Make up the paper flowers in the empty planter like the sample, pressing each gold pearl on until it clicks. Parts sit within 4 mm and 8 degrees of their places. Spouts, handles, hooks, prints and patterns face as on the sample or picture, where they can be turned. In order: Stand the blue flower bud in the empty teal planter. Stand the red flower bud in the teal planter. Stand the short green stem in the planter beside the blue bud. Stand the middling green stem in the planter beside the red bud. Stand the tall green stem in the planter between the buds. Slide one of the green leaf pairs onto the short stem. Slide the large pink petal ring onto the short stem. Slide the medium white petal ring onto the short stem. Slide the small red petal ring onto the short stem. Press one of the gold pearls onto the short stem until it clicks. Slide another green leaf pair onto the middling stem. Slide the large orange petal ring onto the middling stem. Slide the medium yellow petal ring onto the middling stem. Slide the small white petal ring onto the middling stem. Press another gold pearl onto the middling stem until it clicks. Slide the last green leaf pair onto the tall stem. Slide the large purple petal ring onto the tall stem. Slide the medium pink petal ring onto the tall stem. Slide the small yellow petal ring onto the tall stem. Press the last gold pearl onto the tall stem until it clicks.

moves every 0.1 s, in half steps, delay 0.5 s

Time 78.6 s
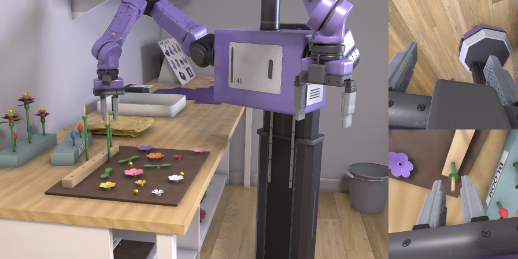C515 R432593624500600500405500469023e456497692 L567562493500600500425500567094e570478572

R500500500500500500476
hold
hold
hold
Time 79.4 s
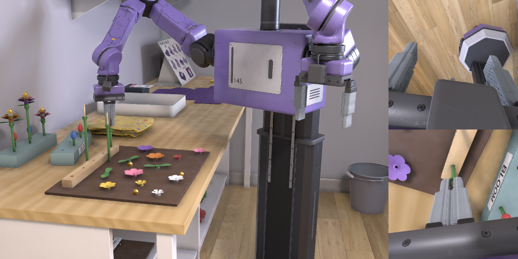C515 R432596624500600500405500469003e455498692 L567562493500600500425500567094e570478572

R491440493e518478504
R480430484e516480496
R456442462e499490472
R434464442e484502441
R417486428e472512416
R406496425e469522411
R398502442e468530421
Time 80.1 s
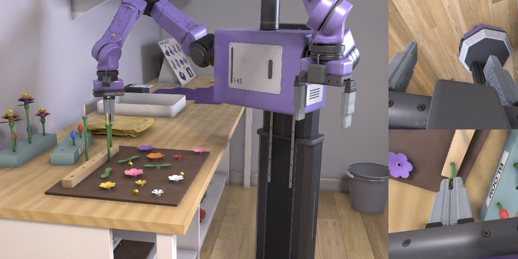C515 R431591624500600500405500469004e457496692 L567562493500600500425500567094e570478572

R396504466e472534436
R411504491
R434504504
R462502506
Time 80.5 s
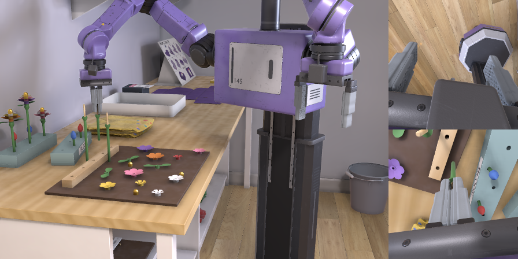C515 R419583613500600501405501469003e454496680 L567562493500600500425500567094e570478572

hold
R496500502
hold
hold
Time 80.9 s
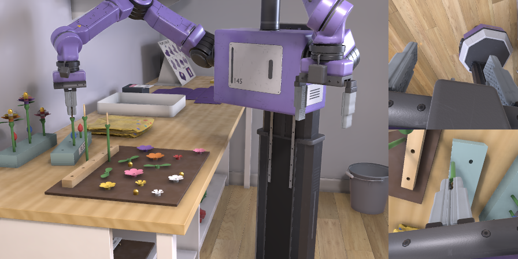C515 R404583607501600501405501469003e450501671 L567562493500600500425500567094e570478572

R494508499
R487516495
R485520493
R485516495
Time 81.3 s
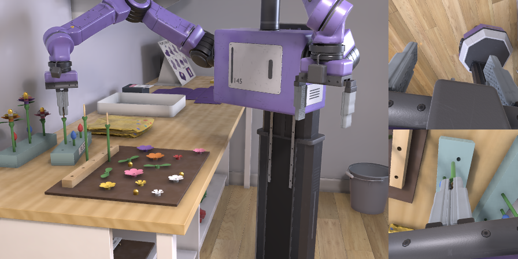C515 R399584608500600500405500469003e449502670 L567562493500600500425500567094e570478572

R492514497
R496512498
R500514500
R500512500
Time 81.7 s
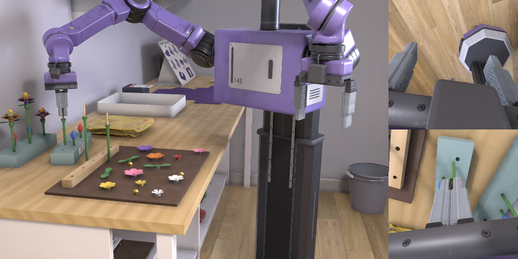C515 R398585608500600500405500469003e448503670 L567562493500600500425500567094e570478572

hold
hold
hold
R500514500
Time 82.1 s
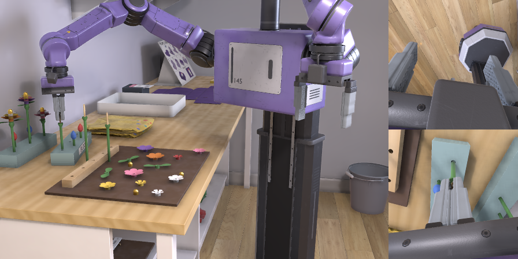C515 R396588607500600500405500469003e447505668 L567562493500600500425500567094e570478572

R500528500
R500536500
R500532500
R500520502
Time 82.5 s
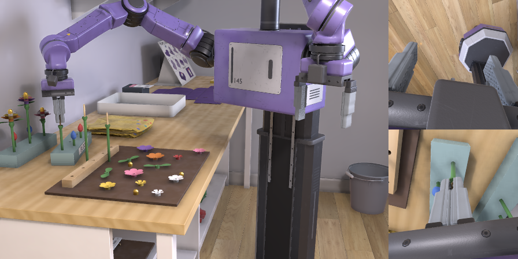C515 R396589607500600500405500469003e447506668 L567562493500600500425500567094e570478572

R502510502500500500518
hold
R500500500
hold
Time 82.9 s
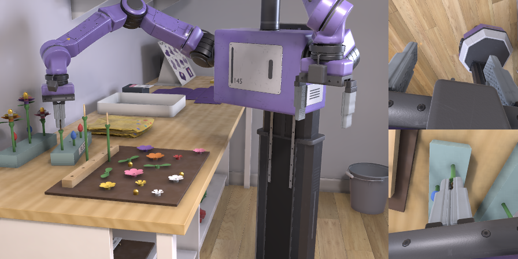C515 R396594607500600500405500469003e446508667 L567562493500600500425500567094e570478572

hold
hold
hold
R500482500
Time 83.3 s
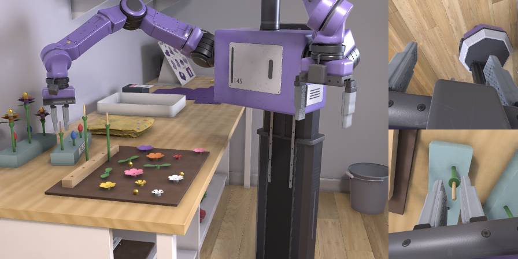C515 R396596607500600500405500469021e446509667 L567562493500600500425500567094e570478572

R502462500
R508434499500502500500
R524420498500504500500
R554426493500510500500e530450521
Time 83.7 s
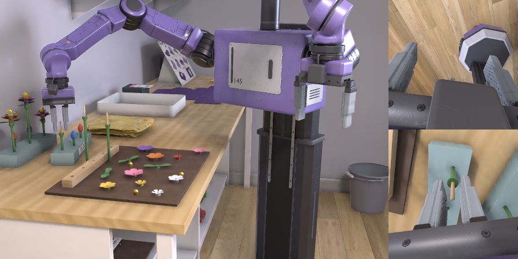C515 R396596607500600500405500469021e446509667 L567562493500600500425500567094e570478572

R583444490500516500500e535446525
R607462487500522498500
R619472486500524498503
R621484484500524498500
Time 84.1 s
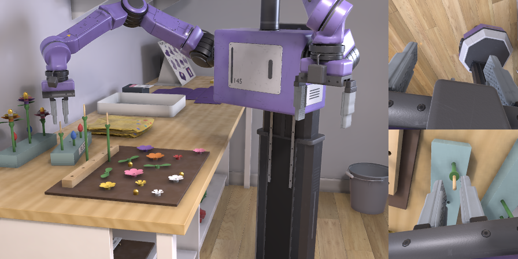C515 R397588607500600500405500469021e447506668 L567562493500600500425500567094e570478572

R615496485500524500500
R595504489502520500500
R569508491502514498500
R538506496
